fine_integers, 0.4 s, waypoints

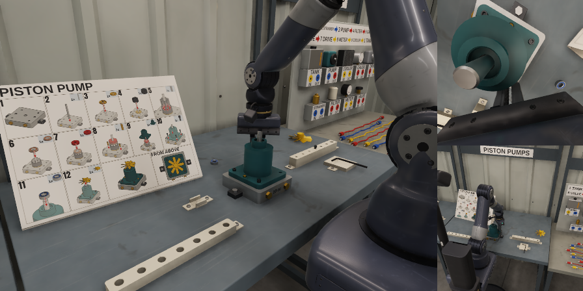R 450 -37 56, 0 0 -100, 73 69 0, 9. Base. Camera -19 519 352, 70 -62 -34, -66 -75 1
45027,-3669,5586,-12426,-28846,-62,850,0,0,0

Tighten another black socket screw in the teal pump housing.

44753,-3800,5633,-20996,-23306,-15,2384,4,3,-3
